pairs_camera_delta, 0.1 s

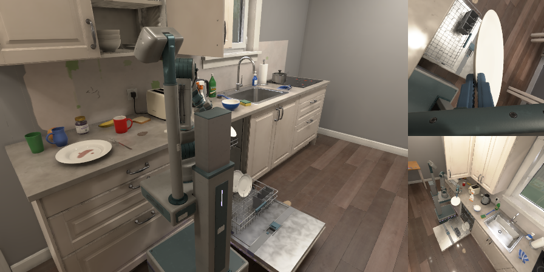R 49 -102 1479, 56 73 38, 82 -48 -31, 4. Base. Camera 1508, -1 -91 -40

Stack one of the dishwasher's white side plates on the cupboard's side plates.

position x=-46 y=-45 z=-37 rotation rx=-2.6 ry=-2.2 rz=-8.5 grip=-4 | base forward=+0 left=+0 turn_left=+0.0
